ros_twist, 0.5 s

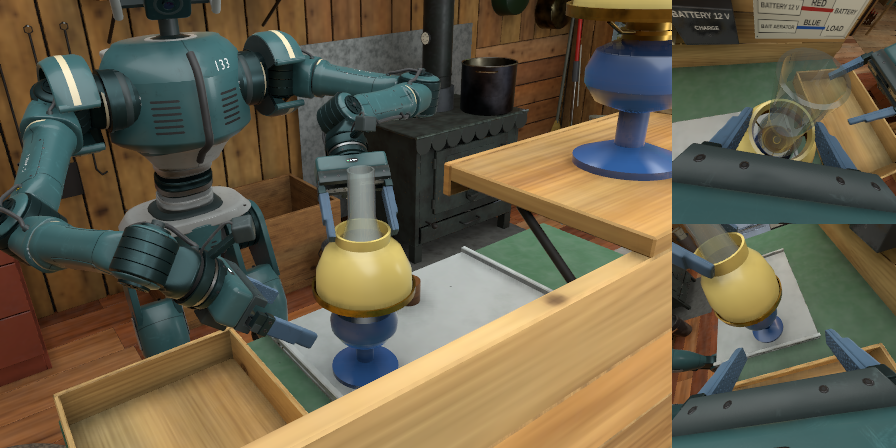R 615 -104 216, 8 76 -64, 100 -10 0, 110. L 563 64 271, 70 -32 -64, -42 -91 0, 84. Base. Camera 1185 -395 642, -76 50 -42, 57 82 -4

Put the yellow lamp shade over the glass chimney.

right_twist: {linear: {x: 0.000, y: 0.000, z: 0.000}, angular: {x: 0.00, y: 0.00, z: 0.00}}
right_gripper: {position: 0.110}
left_twist: {linear: {x: 0.001, y: 0.000, z: -0.007}, angular: {x: 0.00, y: 0.00, z: 0.00}}
left_gripper: {position: 0.108}
cmd_vel: {linear: {x: 0.000, y: 0.000}, angular: {z: 0.000}}
